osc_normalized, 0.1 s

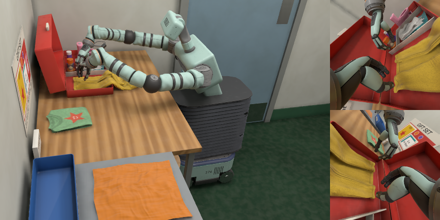R 780 -71 873, 23 2 -97, 58 80 15, 22, tips 12 22 104, 18 57 105, 3 57 105. L 782 62 870, 23 -6 -97, -54 83 -18, 22, tips 12 -22 104, 18 -57 105, 3 -57 105. Base. Camera 836 1610 1671, -27 -79 -55, -96 28 7

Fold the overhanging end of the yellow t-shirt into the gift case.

[-0.072, 0.008, 0.030, 0.016, 0.013, -0.037, 0.40, 0.000, 0.000, 0.000, 0.000, 0.000, 0.000, 0.000, 0.000, 0.000, -0.074, -0.003, 0.028, -0.017, 0.018, 0.044, 0.42, 0.000, 0.000, 0.000, 0.000, 0.000, 0.000, 0.000, 0.000, 0.000, 0.000, 0.000, 0.000]
